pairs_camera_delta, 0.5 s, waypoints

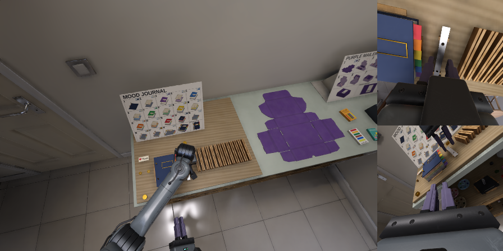R -45 428 699, -20 -71 67, 87 18 45, 13. L -13 210 833, -1 46 89, 98 -19 10, 30. Base. Head 0 62. Camera 1688, 0 -47 -88

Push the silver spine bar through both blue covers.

R: position x=+0 y=+0 z=+0 rotation rx=+0.0 ry=-0.1 rz=+0.0 | L: position x=-2 y=+9 z=+18 | base forward=+0 left=+0 turn_left=+0.0
